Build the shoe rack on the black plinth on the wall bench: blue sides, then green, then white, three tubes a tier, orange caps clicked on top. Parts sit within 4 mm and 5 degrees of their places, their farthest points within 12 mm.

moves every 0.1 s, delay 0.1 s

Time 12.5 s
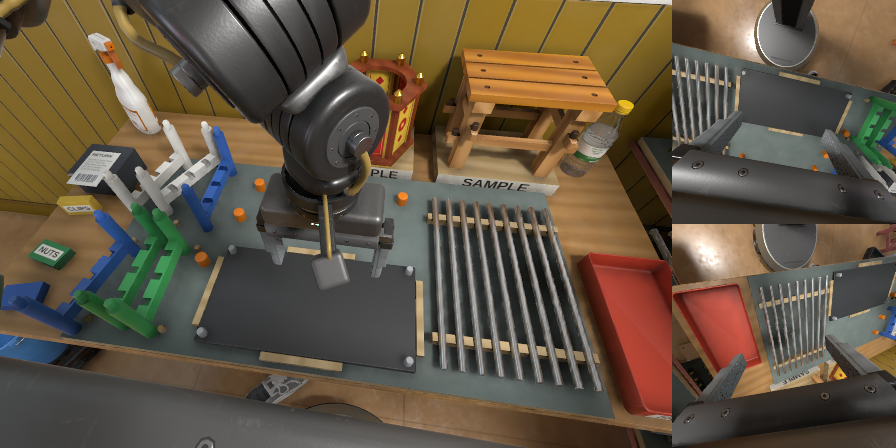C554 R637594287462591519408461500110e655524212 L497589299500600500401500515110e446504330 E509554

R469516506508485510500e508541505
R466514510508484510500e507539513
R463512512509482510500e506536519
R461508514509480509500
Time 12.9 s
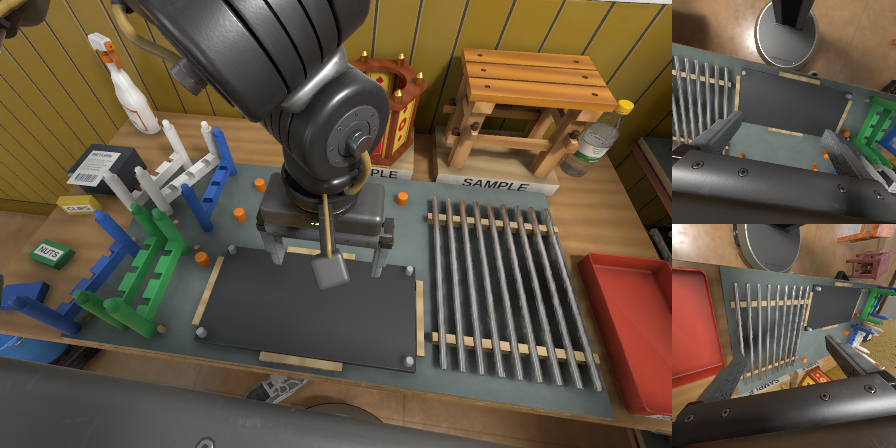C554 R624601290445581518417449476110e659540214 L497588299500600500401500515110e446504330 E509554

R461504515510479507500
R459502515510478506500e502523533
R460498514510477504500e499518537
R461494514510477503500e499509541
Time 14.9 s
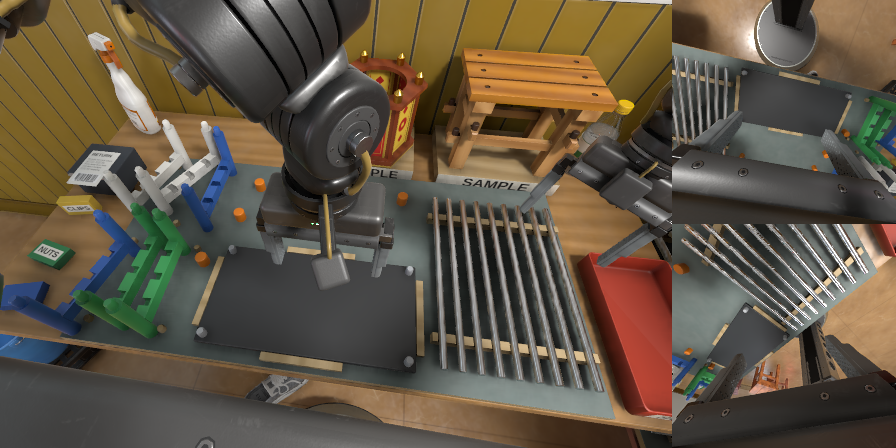C554 R582597316474596488575512435110e641522278 L498588299500600500401500515110e446504330 E509554

R510496510508479492500e487479505
R510495509507482492500e489481503
R510495508506484493500e490484502
R509495507505485493500e491485501
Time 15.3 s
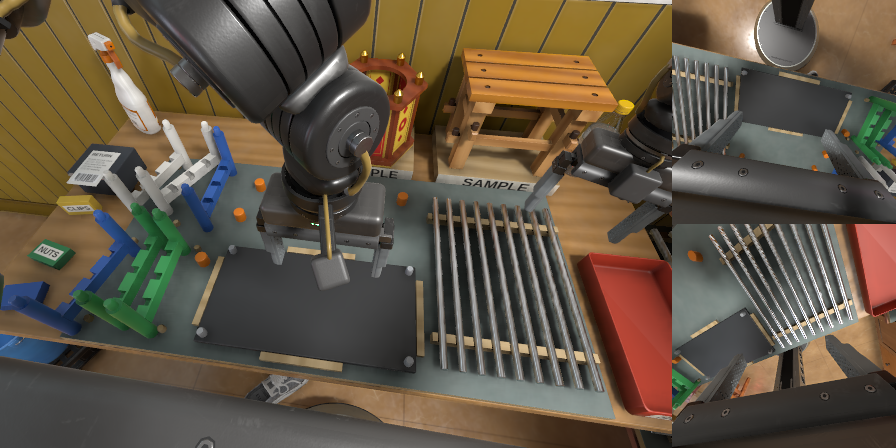C554 R587596321488599494592509463110e636514280 L497588299500600500401500515110e446504330 E509554

R508495506504488494500e492487501
R507495505503490495500e493489501
R505496504502493496500e495491500
R504498503501495497500e497495500
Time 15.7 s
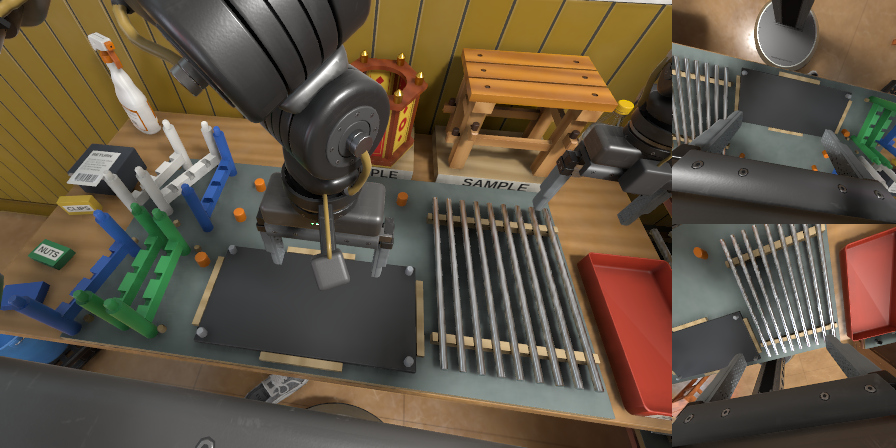C554 R590594323497600499598502481110e632508280 L498588299500600500401500515110e446504330 E509554

R502499501501497498500e498497500
hold
hold
hold
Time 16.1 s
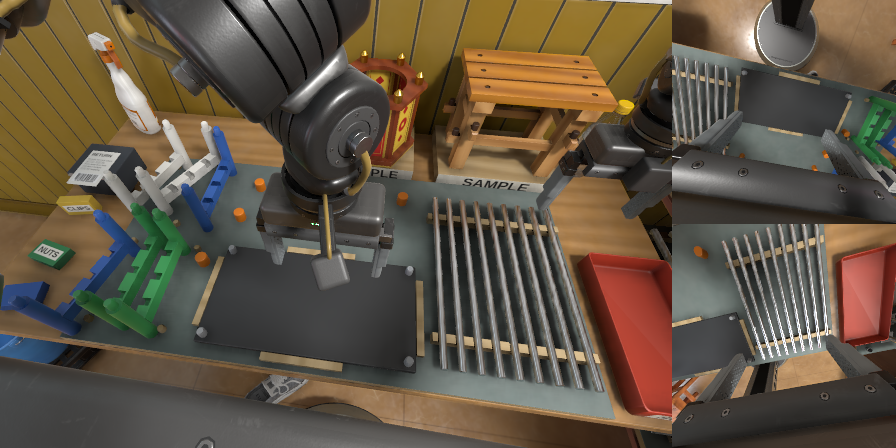C554 R591593324500600500599500486110e631507280 L497588299500600500401500515110e446504330 E509554

hold
L501500500499499499500
L502499499498498498500
L503499499496496496500
L504498500494493495500e484516510
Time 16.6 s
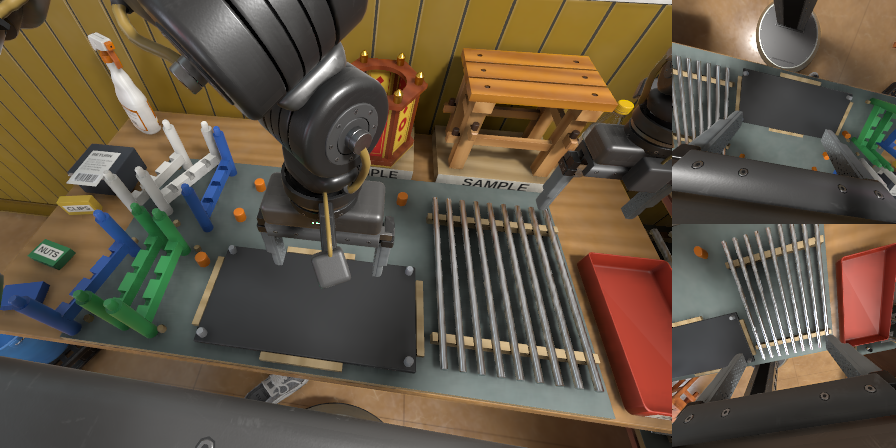C554 R591593324500600500599500486110e631507281 L498588299501600499401502514110e445504330 E509554

L505497500492491493500e480522512
L506497502491489491500e475524511
L507496504489487490500e470528511
L505494506487485490500e466533510
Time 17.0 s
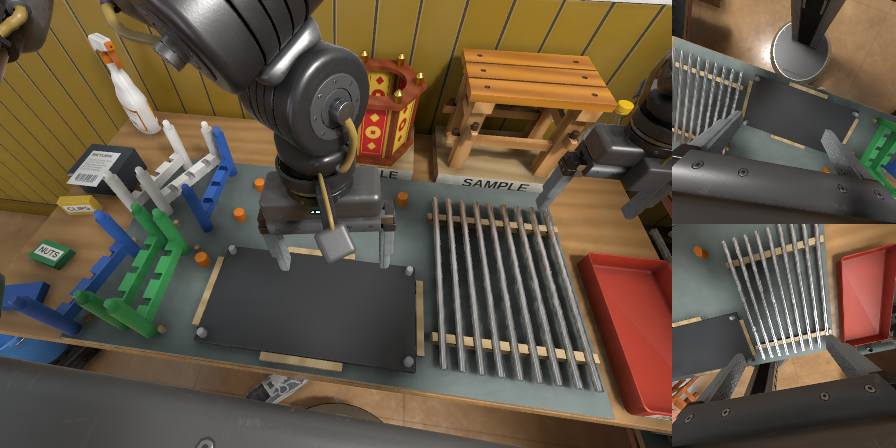C554 R591593324500600500599500486110e631507281 L500587299512599489401512501110e437512334 E509554

R500499500 L504493508486482489500e461537509
L502494513485480489500e457542507
L498494518483477489500e453545502
L493496523482475489500e449548496
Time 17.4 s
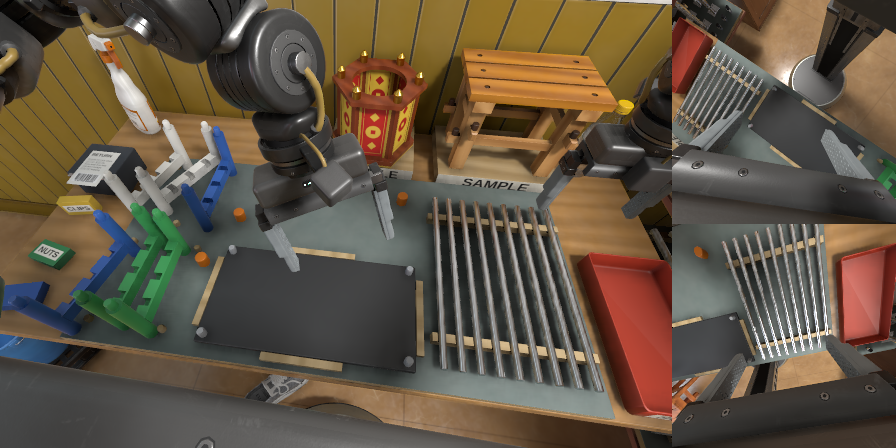C554 R591593324500600500599500486110e631507281 L502585303532592475407524472110e421527338 E509554

L487497528481473489500e444549489
L481500531481472490500e444547482
L473503536481469491500e442547474
L465508538481467493500e442544466
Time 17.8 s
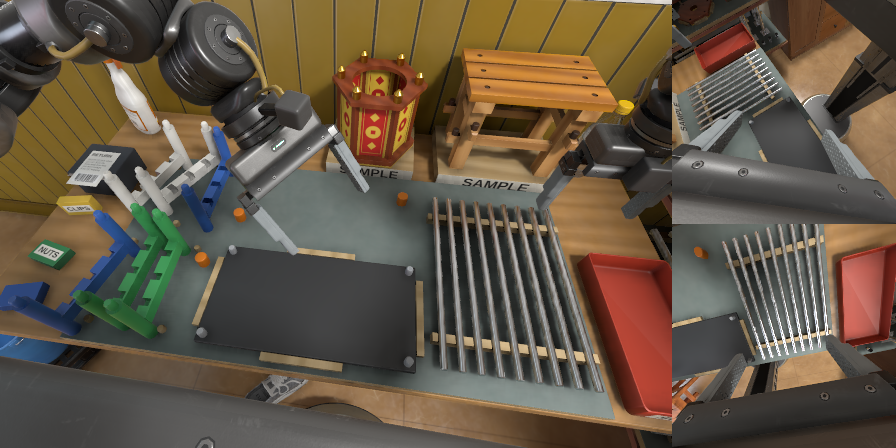C554 R591593324500600500599500486110e631507280 L497584314556577469430524433110e399548334 E509554

L456511539481467495500e443536459
L446515538481466496500e444530452
L437518536481465498500e446522446
L428521532482465500500e449512441
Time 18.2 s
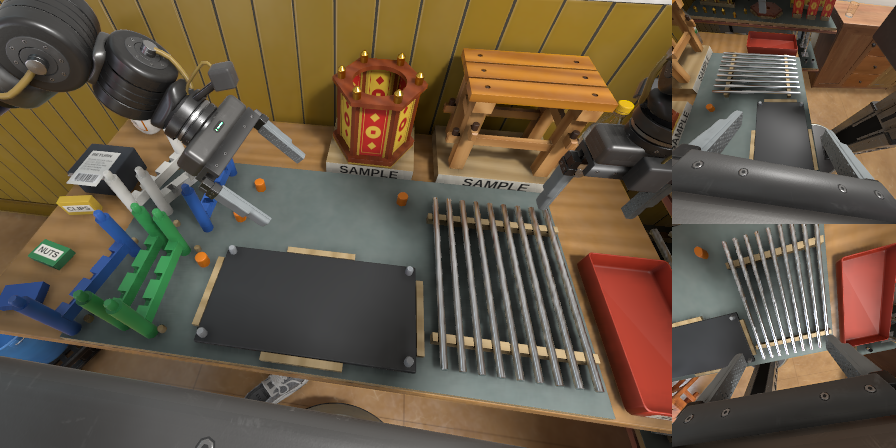C554 R591593324500600500599500486110e631507280 L479588331575564482473504404110e374563317 E509554

L422521526484465502500e453501438
L417521519485466504500e459492439
L415519511485468507500e466481441
L416517503486471509500e473472446
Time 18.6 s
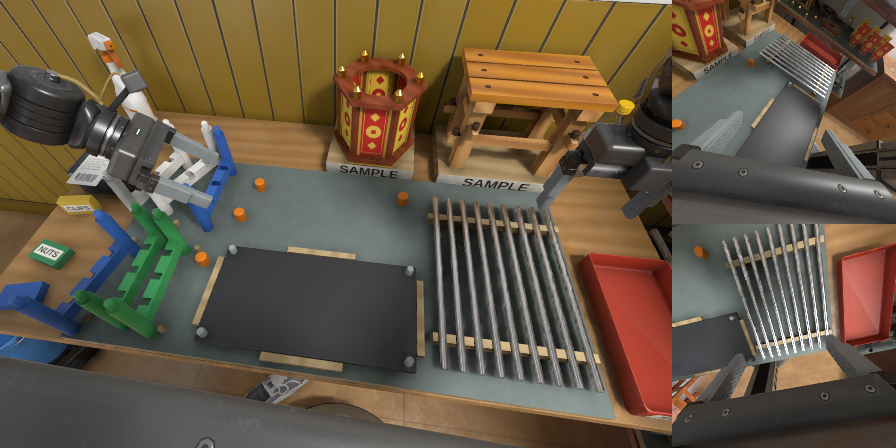C554 R591593324500600500599500486110e631506280 L446597342577564506524480405110e354565291 E509554

L420514495487474510500e478463451
L425512488487477512500
L433508484488481513500e492458467
L439505482488483513500e498456476
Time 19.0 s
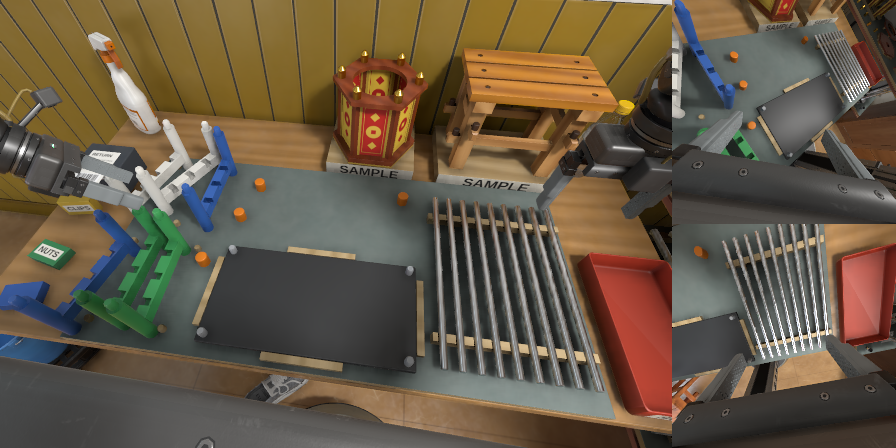C554 R591593324500600500599500486110e631507281 L412603341562576519561469427110e345550270 E509554

L446501482488486513500e501454483
L453497484489488513500e505455490
L458493485490490513500e508456495
L464491488491491513500e511458501
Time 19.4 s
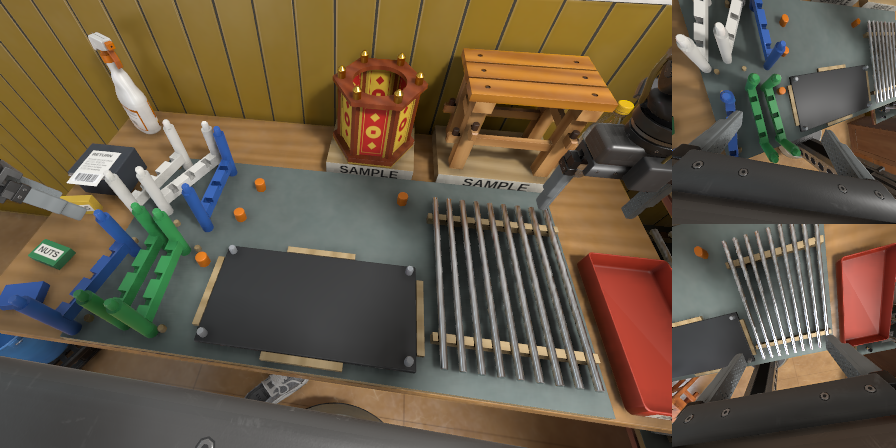C554 R591593324500600500599500486110e631506281 L388603334542589517581471448110e345531262 E509554

L470489490492492512500e514460506
L476489493492494512500e515463510
L481489496493495511500e516467512
L485490498494496510500e516472513
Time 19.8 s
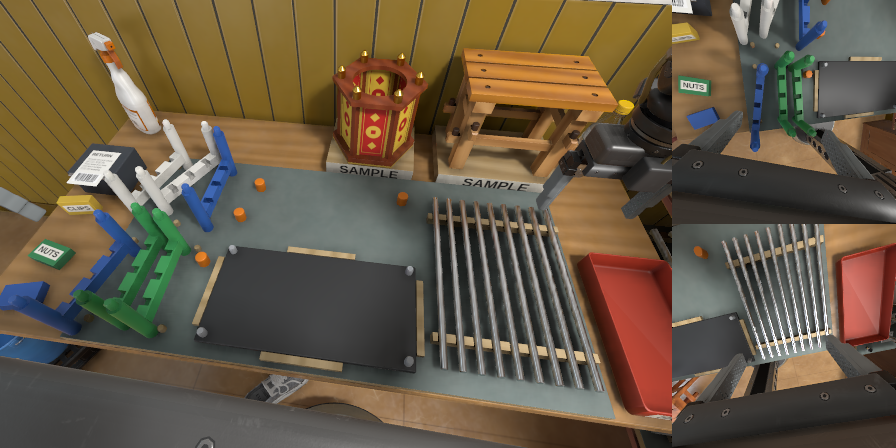C554 R591593324500600500599500486110e631507281 L375599330524597509590481461110e350514264 E509554

L488490499495497509500e515476513
L491491500495498507500e514479513
L493493501496499506500e513483512
L495495502497499505500e511487510
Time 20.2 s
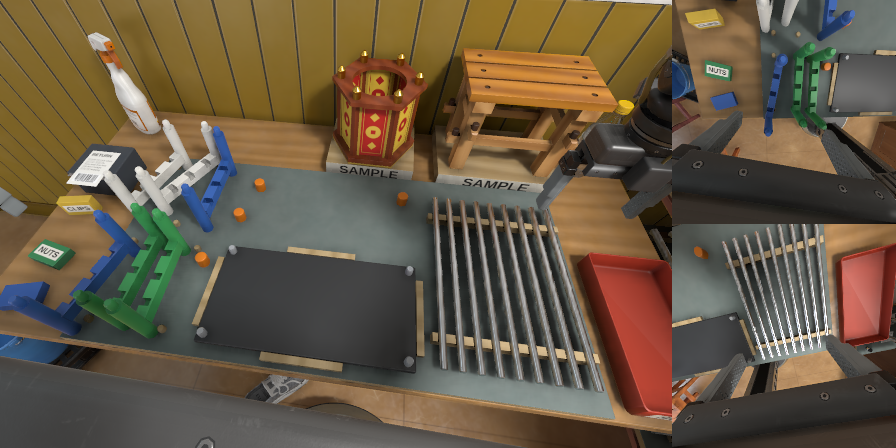C554 R591593324500600500599500486110e631507281 L369595329511599502594490467110e356504269 E509554

L498495502498500504500
L499497501499500503500
hold
hold
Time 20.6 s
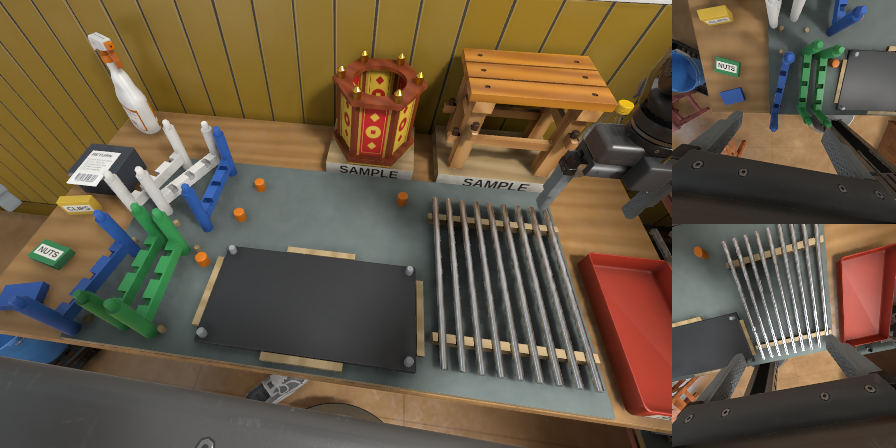C554 R591593324500600500599500486110e631506280 L368593330505600499594495468110e360499273 E509554

R500509500500500500460 L499509499500500500460
R500521500500500500460 L500521499500500500460
R500537500500500501460 L500538500499500500460
R500550501500500501460 L500550501499500500460
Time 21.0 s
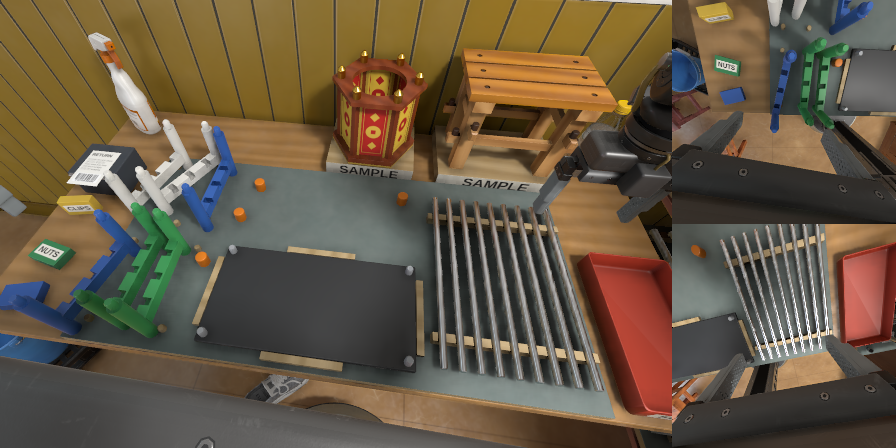C554 R591597324500600500599500486104e632509282 L368597330505600499594495468102e359502274 E509554

R500558501500500500460e501532517 L500557501500500500460
R500558501500500500460e499532517 L500553501501500500471
R500559499500500500460e501541516 L499543499
R500558499500500500473e502549514 L499528499
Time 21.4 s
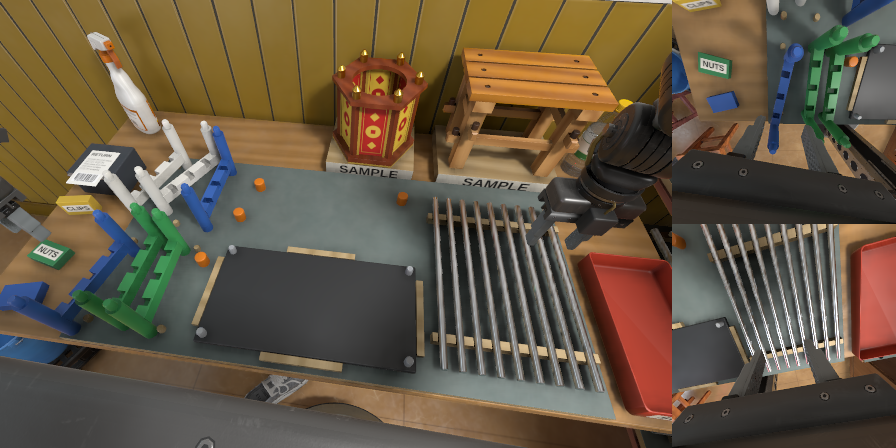C554 R591620324500600500599500486047e632522288 L368619330505600498594495468045e355515280 E509554

R501557499e501546511 L501514499
R502554499e498540509
R501543500e497530507
R500528500e500524502
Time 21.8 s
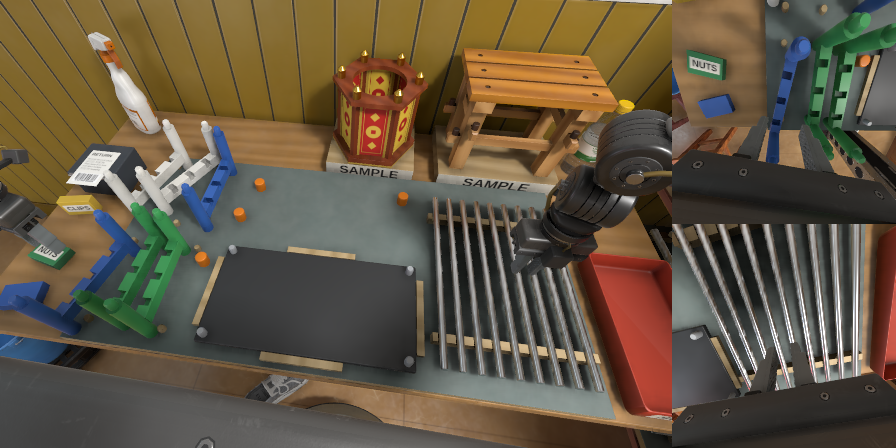C554 R591644324500600499599500486020e632541294 L368627330505600498594495468044e354519283 E509554

R499513500e501513500
L499500499
hold
hold
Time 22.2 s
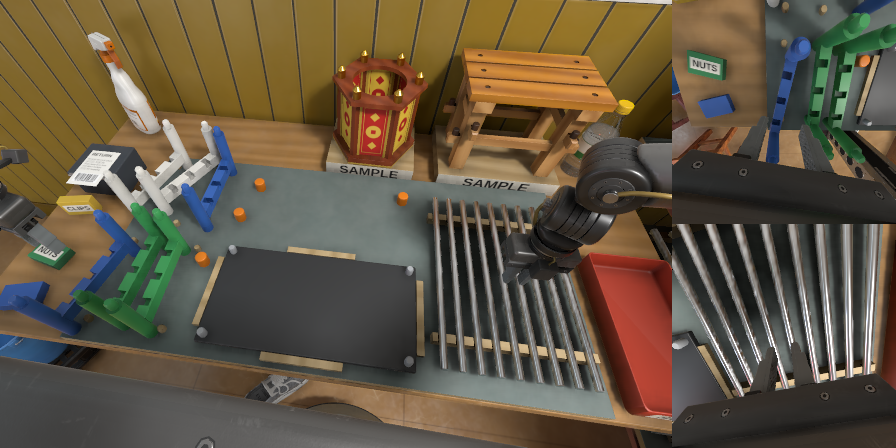C554 R592652324500600499599500486020e632548295 L368627330505600498594495468044e354520283 E509554

L498504495
L496509488
L493516479
L491520474
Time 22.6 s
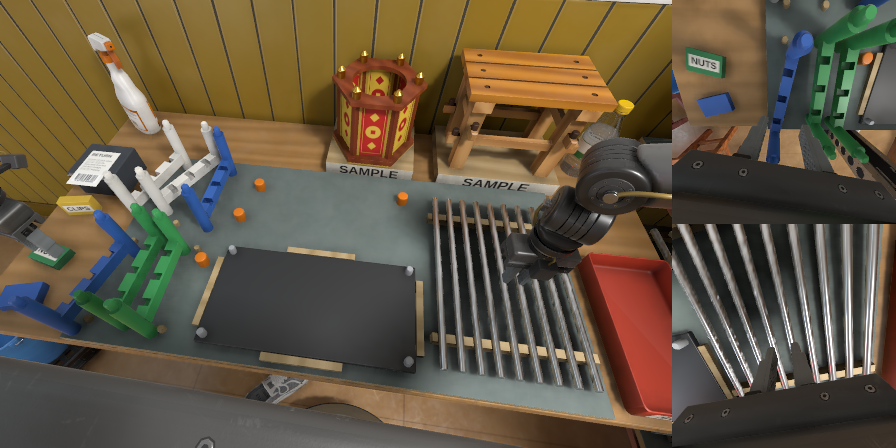C554 R591652324500600499599500486020e632548295 L367629327505600498594495468044e353521281 E509554

L492519477
L495513484
L498506492
hold
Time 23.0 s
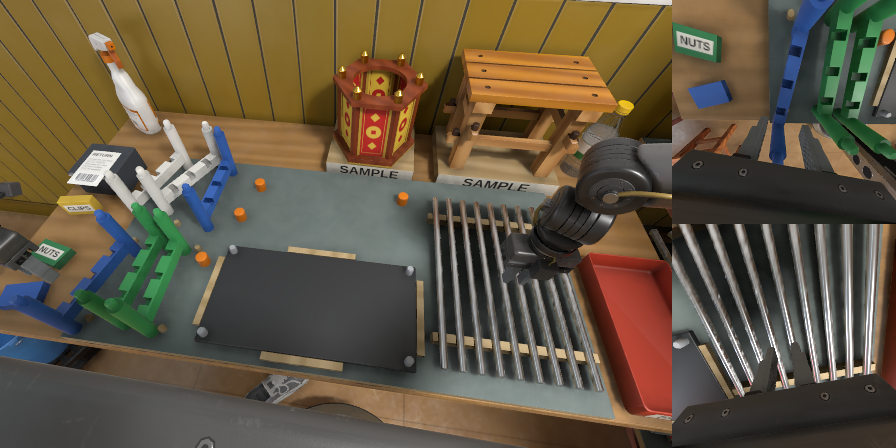C554 R592652324500600500599500486020e632548295 L364637319505600498594495468044e349526275 E509554

hold
L500500499
hold
hold
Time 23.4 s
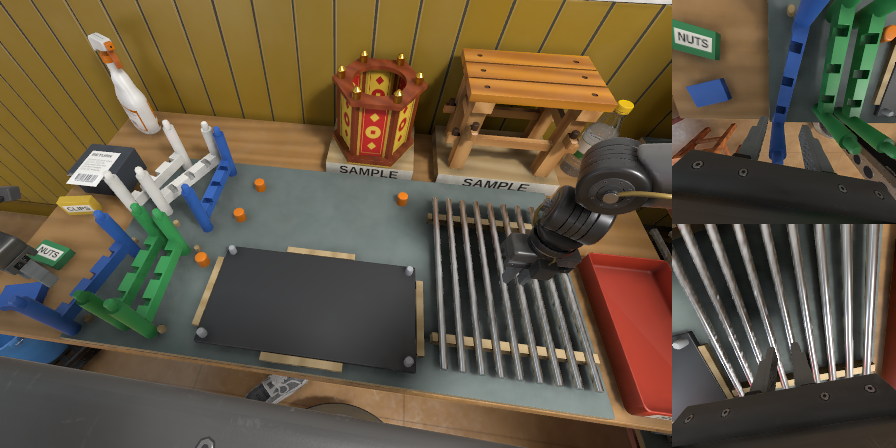C554 R591652324500600500599500486020e632547295 L364637318505600498594495468044e349526274 E509554

Le495512493
Le491520486
Le491525486
Le492525487
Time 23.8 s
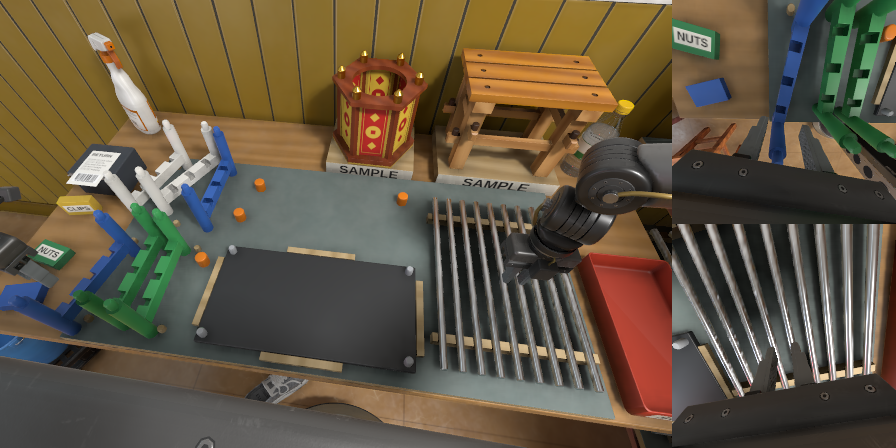C554 R591652324500600499599500486020e632547295 L364637318505600498594495468044e347530272 E509554

Le494523490
Le496521493
Le497517495
Le498515496
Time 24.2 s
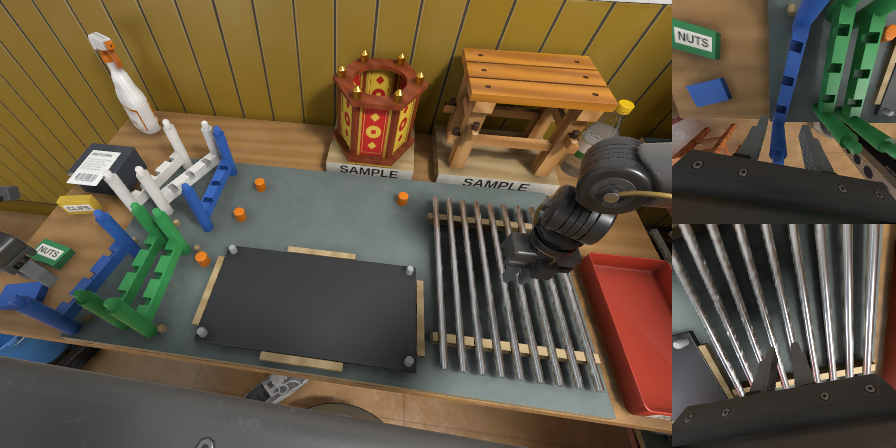C554 R591652324500600500599500486020e632547295 L364637318505600499594495468044e345539267 E509554

hold
Le499510498
hold
Le499508499
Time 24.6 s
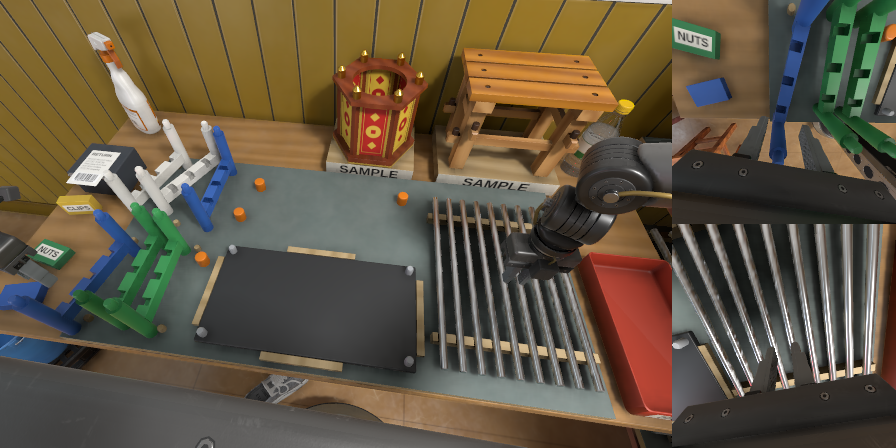C554 R591652324500600500599500486020e632547295 L364637318505600498594495468044e344544266 E509554

hold
hold
Le499506500
L500500500
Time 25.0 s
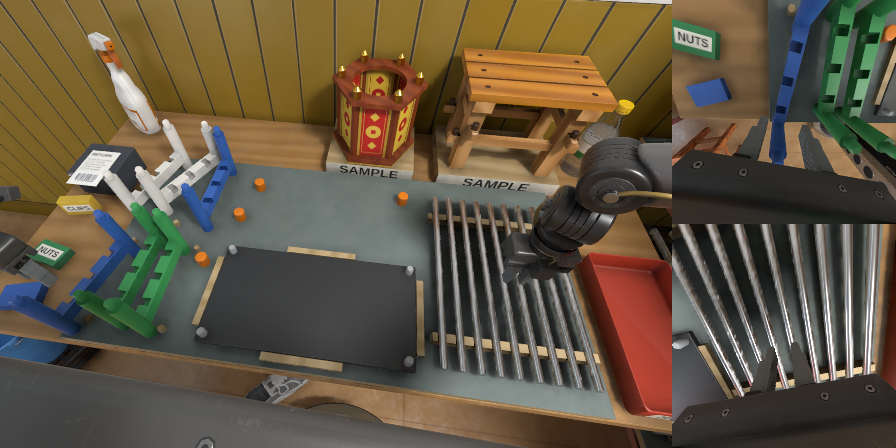C554 R591652324500600500599500486020e632547295 L364637318505600498594495468044e344546265 E509554

hold
hold
hold
L501501501
L503507507
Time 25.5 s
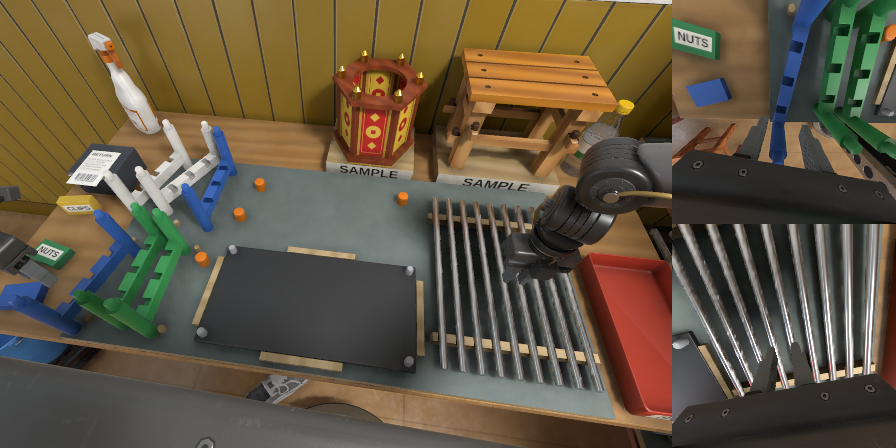C554 R591652324500600500599500486020e632547295 L364637318505600498594495468044e344547265 E509554

L505515515
L508526524
L509535528
L507539521
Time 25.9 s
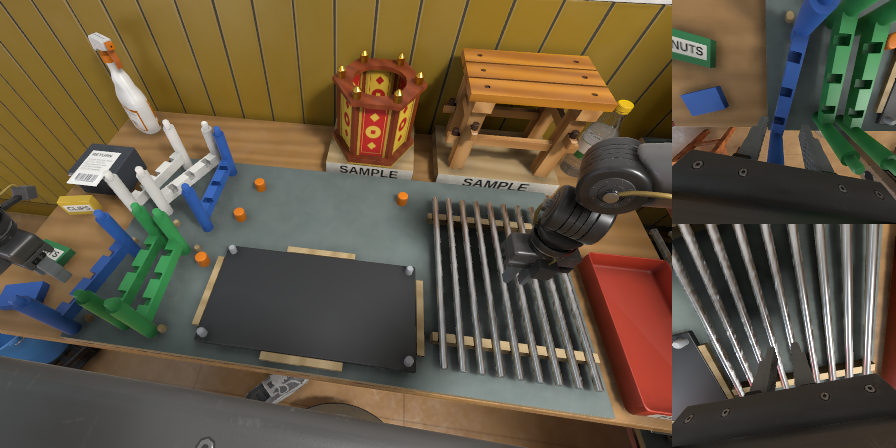C554 R591652324500600500599500486020e632547295 L365643324505600498594495468044e345554271 E509554

L504538511
L502533504
L501525500
L500514499
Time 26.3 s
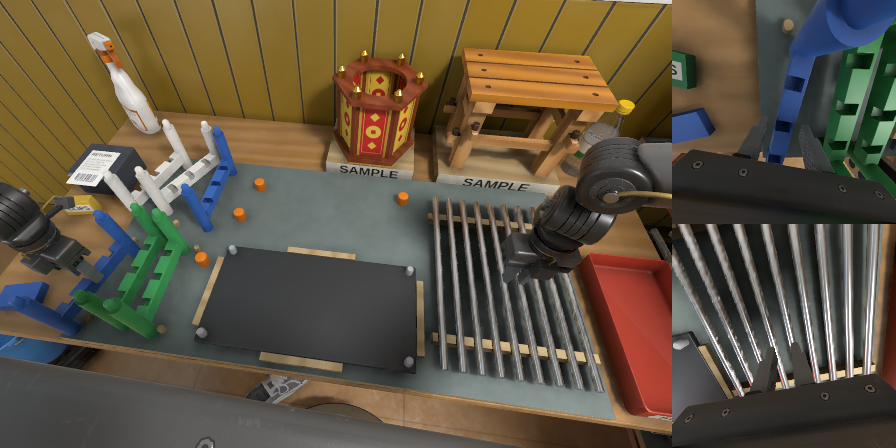C554 R591652324500600500599500486020e632547295 L368659330505600498594495468044e349566278 E509554

hold
hold
L500499500500500500460
L500499500500500500460
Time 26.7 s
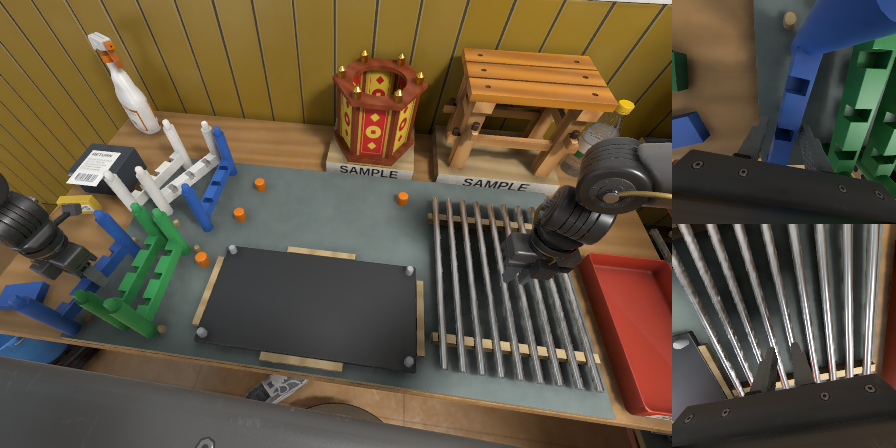C554 R591652324500600500599500486020e632547295 L368663330505600498594495468044e349567279 E509554

L500499500500500500460
L500500500500500500462
hold
hold
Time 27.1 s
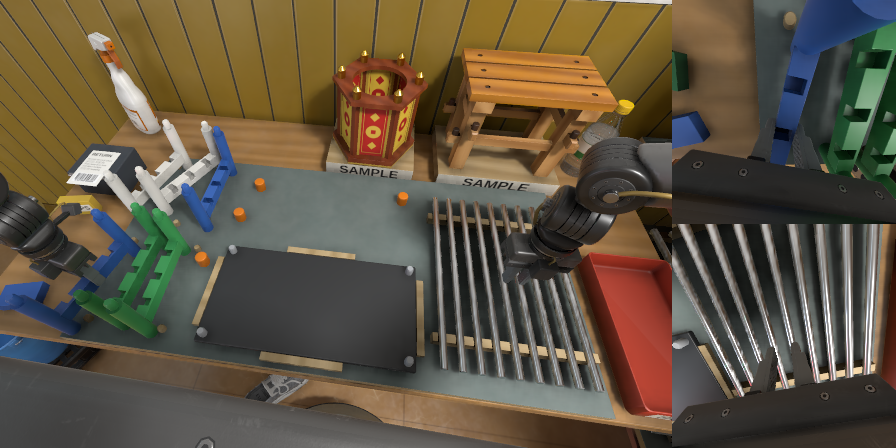C554 R591652324500600500599500486020e632547295 L368662330505600498594495468024e349567279 E509554

hold
hold
L500489500
L500477501
L501459504
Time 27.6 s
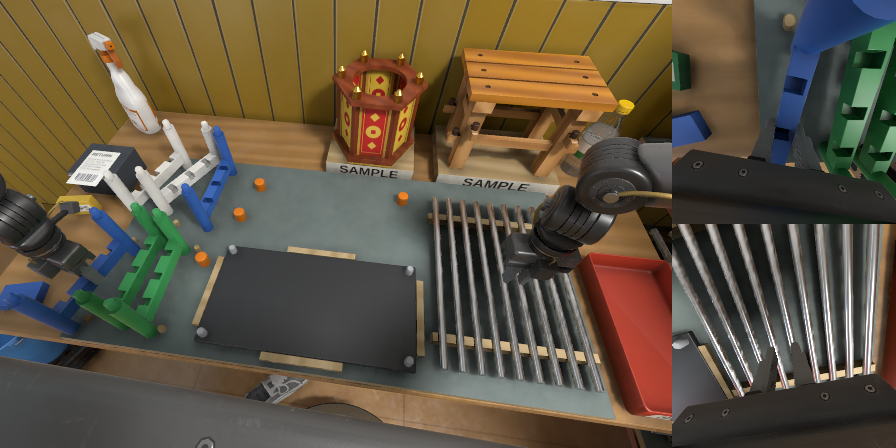C554 R592652324500600499599500486020e632547295 L368659330505600498594495468024e349566278 E509554

L504450506
L504456507
L504471507500500499500
L503480508e500488504
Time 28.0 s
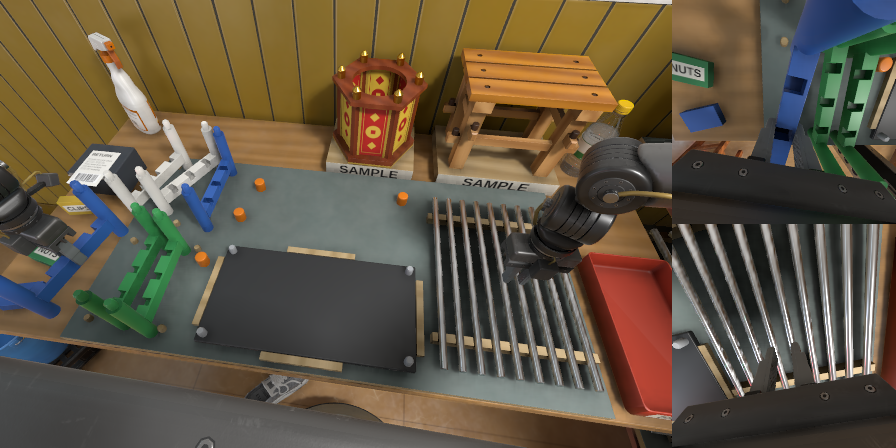C554 R591652324500600500599500486020e632547295 L369642332505600499595495468024e348560278 E509554

L503481507e500482506
L503479508501500500500e500481506
L503479506
L504479507
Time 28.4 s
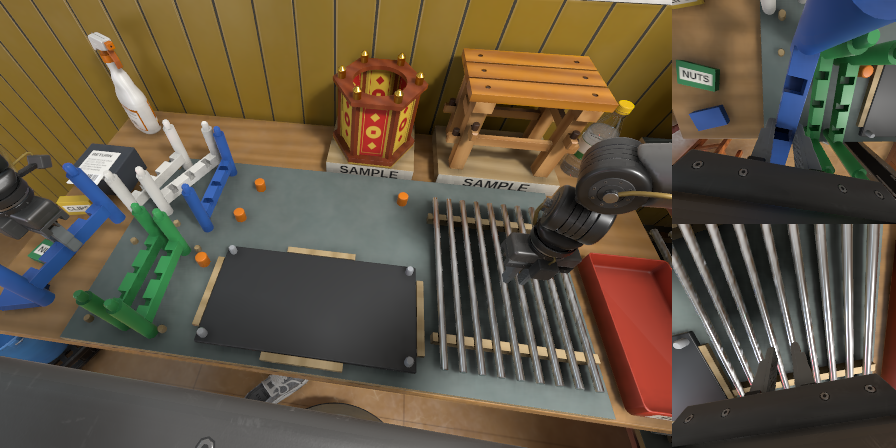C554 R592652324500600500599500486020e632548295 L370634335505600499594495468024e348555280 E509554

L505479507
L505479508501500500500
L505479507
L505479507e504477505
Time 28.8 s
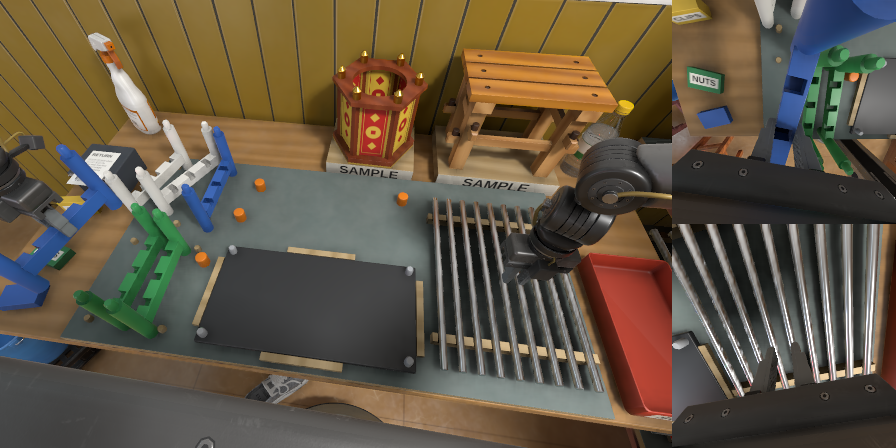C554 R591652324500600499599500486020e632548295 L372626338505600500594495468024e349548282 E509554

L513478505500499500500e505478508
L530477503e507481512
L547482499500499501500e509482516
L557492494500498501500e511486520
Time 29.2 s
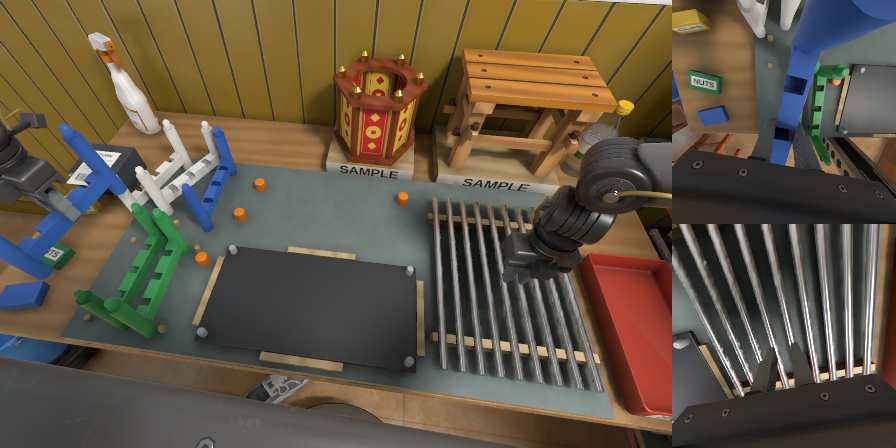C554 R592652324500600500599500486020e632547295 L381617340505600501595495469024e351540286 E509554

L562499490500498500500e515489525
L563503489500498500500e520489531
L563503489499498500500e525487536
L563503489499498499500e532487539
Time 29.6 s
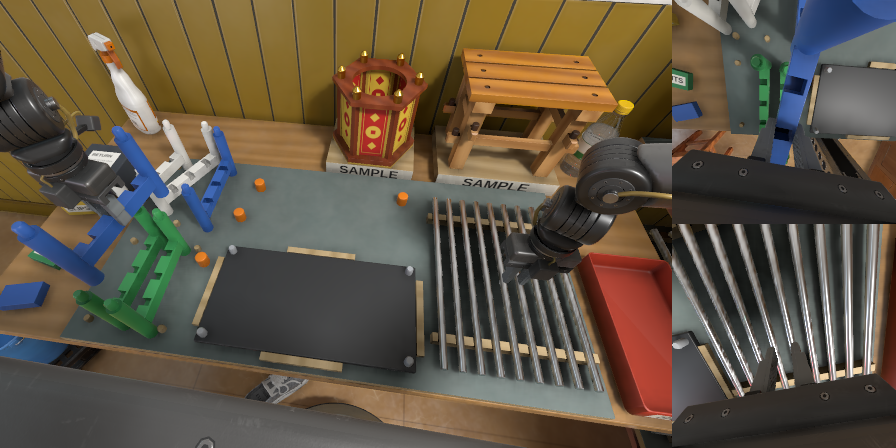C554 R591652324500600500599500486020e632547295 L406616336503600501596497472024e357534297 E509554

L564503489500498499500e537488541
L564503489500498500500e543489543
L565503489499498500500e552490545
L564503489499498500500e556492542
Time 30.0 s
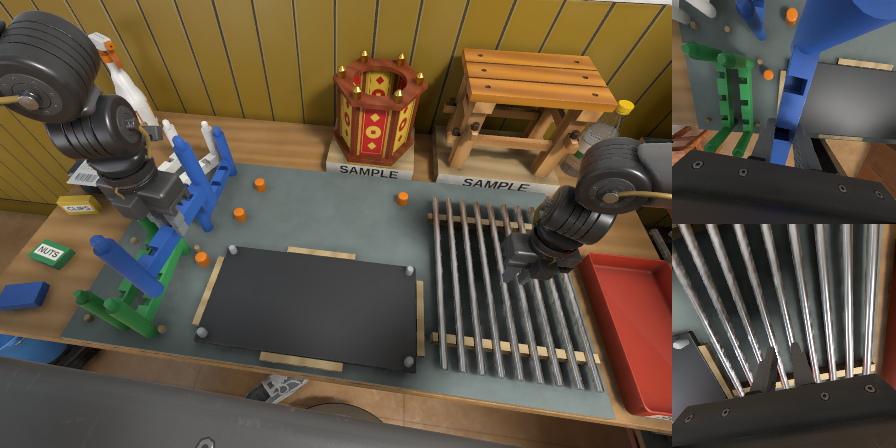C554 R591652324500600500599500486020e632547295 L433617331503600501597497475024e373528314 E509554

L563502489500498500500e560494538
L564502489500498500500e565495534
L564503489e568496529
L563503489500498500500e568498523
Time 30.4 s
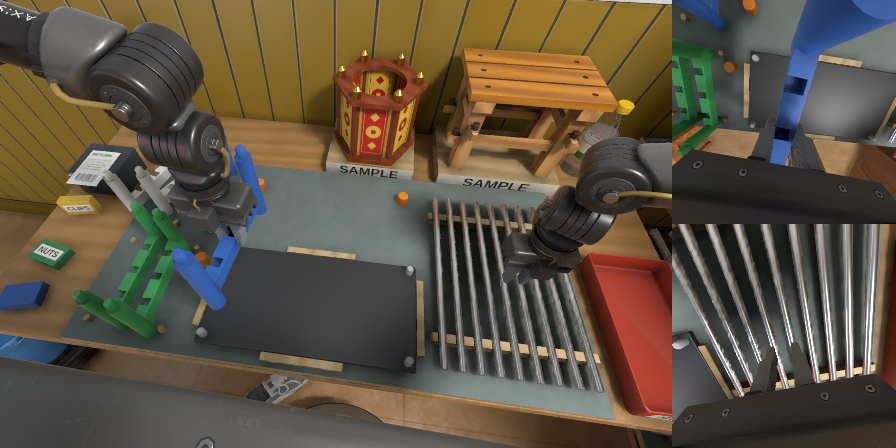C554 R591652324500600500599500486020e632547295 L460618327502600500597498478024e399525330 E509554

L563502489500498500500e568500517
L562502489500498500500e567501511
L563502489500498500500e567501506
L563503488500498500500e566503501
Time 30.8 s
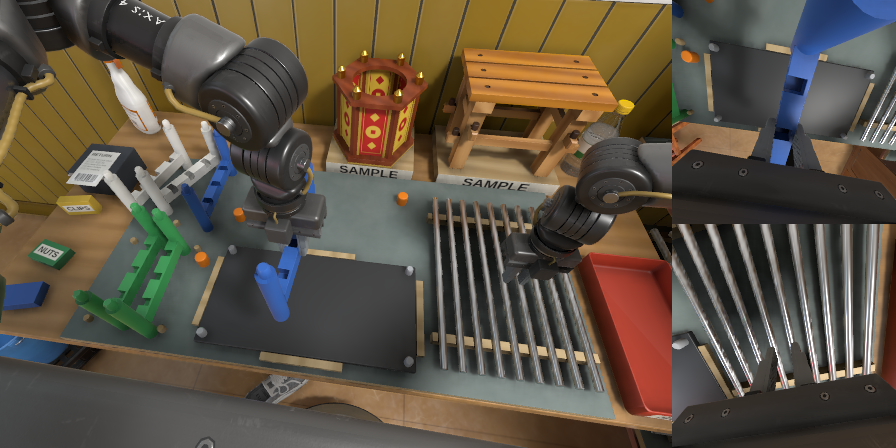C554 R591652324500600500599500486020e632547295 L486619322501600500598499480024e429525338 E509554

L563503488500498500500e564503496
L562502489500498500500
L562503489500498500500
L560507489500498500500
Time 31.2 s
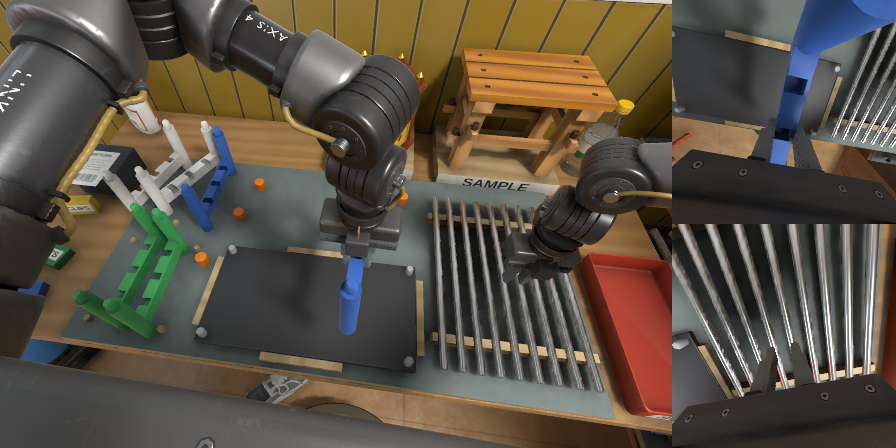C554 R591652324500600500599500486020e632547295 L513621317500600500599500483024e457526337 E509554

L557517490500498500500
L549531492
L538544494500499499500
L522552497501499499500e526538490
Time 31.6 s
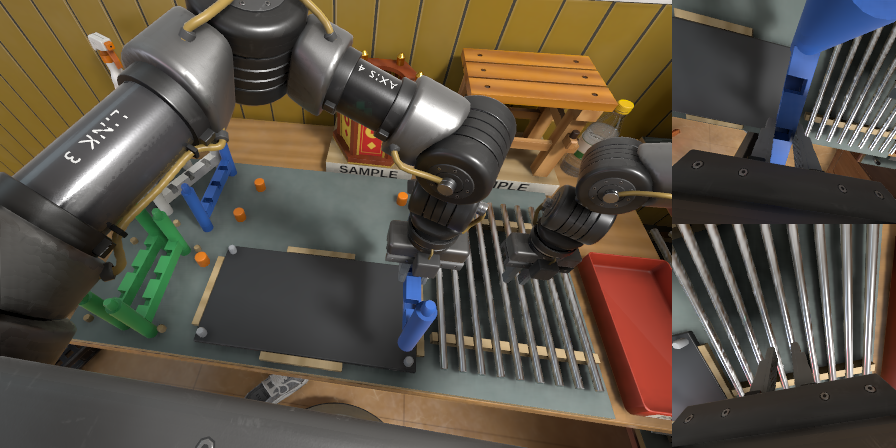C554 R591652324500600500599500486020e632547295 L535630313500600499599500486024e480534330 E509554

L510551499e516536494
L502540500e508528497
L498525501
L498511501
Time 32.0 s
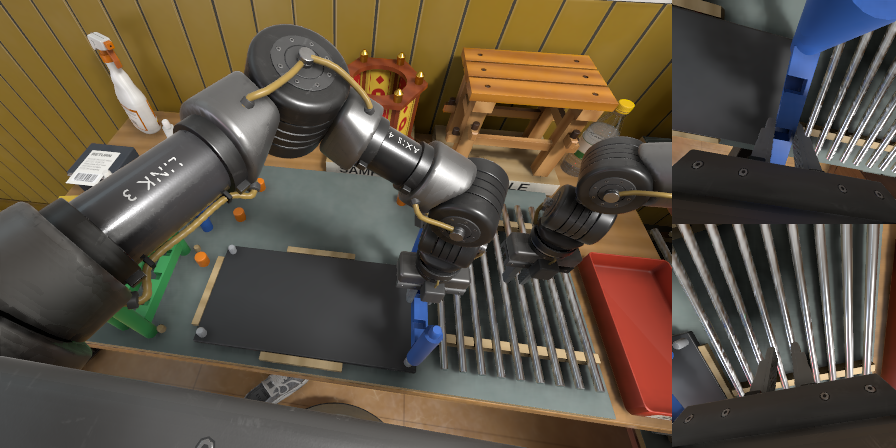C554 R591652324500600500599500486020e632547295 L540649312500600500599500487024e489548326 E509554

hold
hold
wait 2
L498505501
L498510501
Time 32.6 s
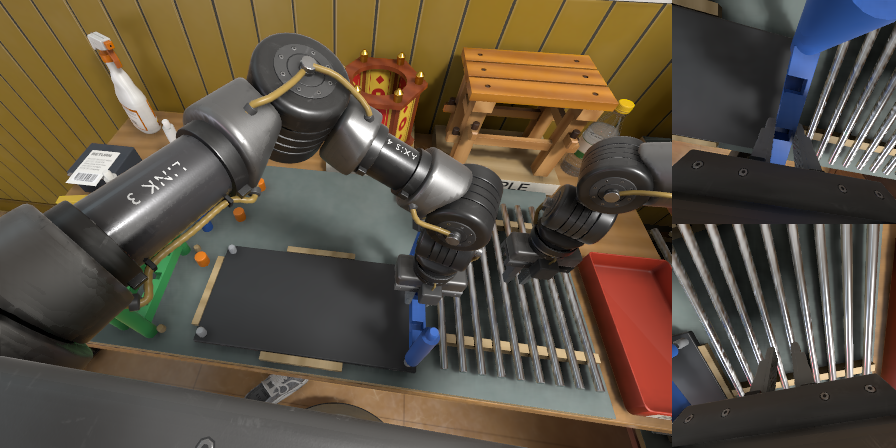C554 R591651324500600500599500486020e632547295 L540651312500600500599500487024e489550326 E509554

L499514501500500499500e498515501
L500515500e497523501
L499515500e495522501
L499517500e499520499
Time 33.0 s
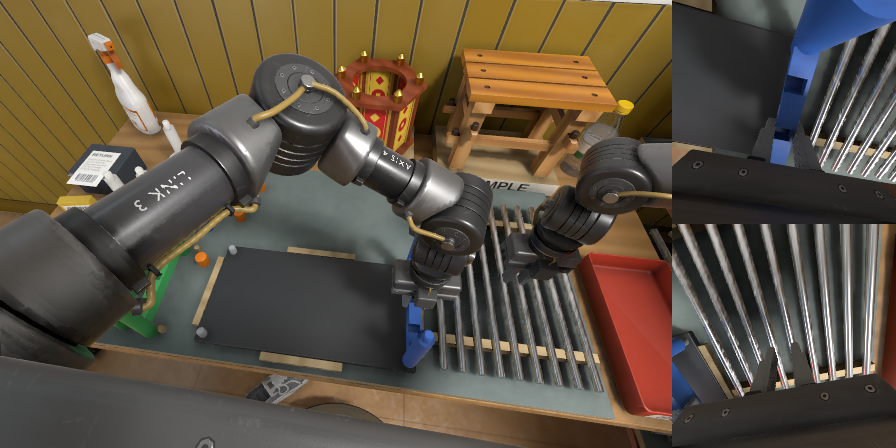C554 R591652324500600500599500486020e632548295 L539656313501600500599499486025e488556327 E509554

L500514500e499514499
hold
hold
hold
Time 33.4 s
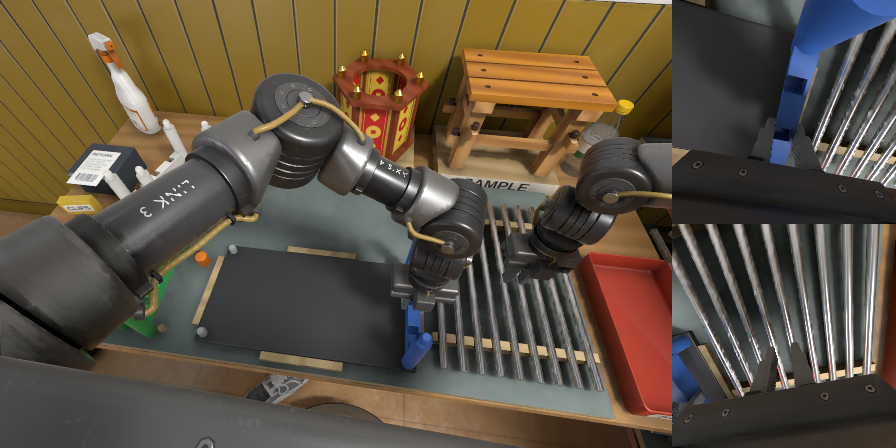C554 R591652324500600500599500486020e632547295 L540659313501600500599499487025e487560327 E509554

L499504500500500500519
hold
hold
hold
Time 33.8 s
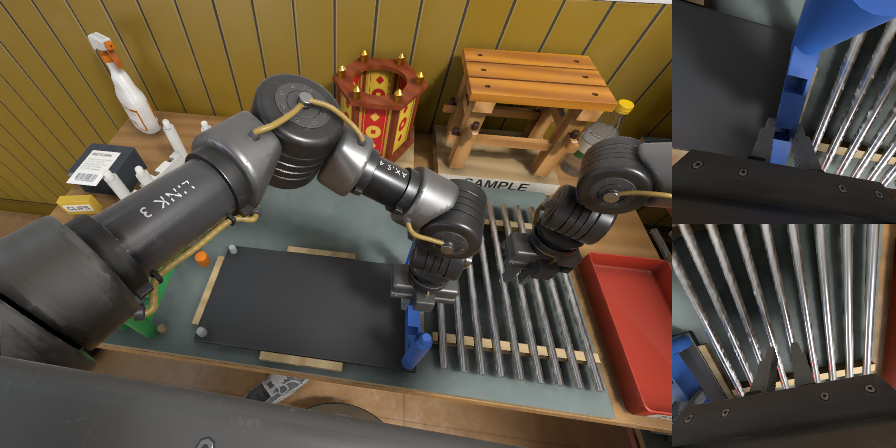C554 R591652324500600500599500486020e632547295 L539659313501600500599499486028e487561327 E509554

hold
hold
L500497500
L499489501
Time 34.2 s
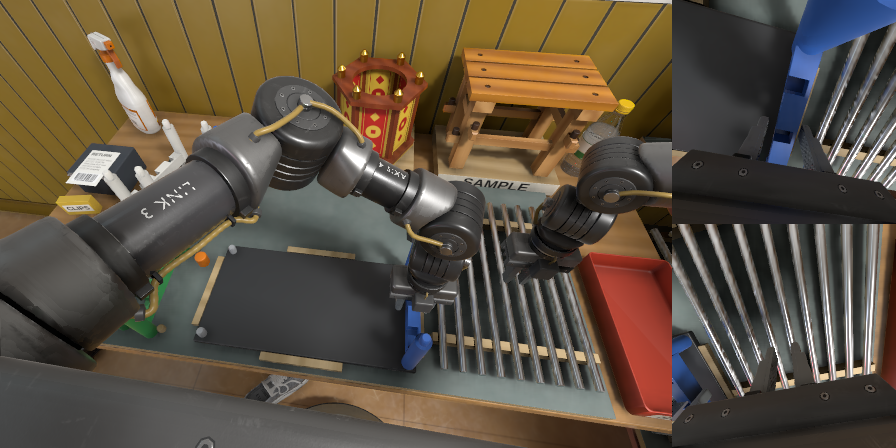C554 R591652324500600500599500486020e632547295 L539660313501600500599499486044e487561326 E509554

L497478503
L486467509
L475461517
L462469526
